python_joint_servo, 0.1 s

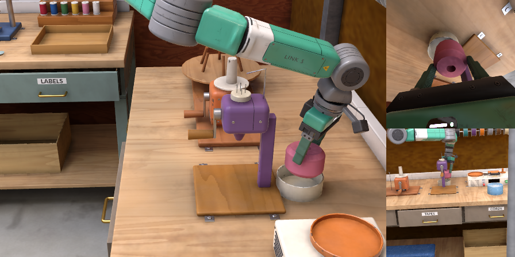R joints 71 87 -109 76 102 -83 -137, 431 -288 123, -21 17 -96, -64 -77 0, 75. Torso joints 227. Base. Camera 129 -1275 718, 4 88 -47, 100 -5 0
arm.servo_j([1.237, 1.514, -1.896, 1.335, 1.787, -1.440, -2.388])
arm.gripper.move(0.075)
torso.move(0.227)
base.move(0.000, 0.000, 0.000)

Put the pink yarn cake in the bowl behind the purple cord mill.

arm.servo_j([1.234, 1.507, -1.903, 1.388, 1.780, -1.419, -2.329])
arm.gripper.move(0.073)
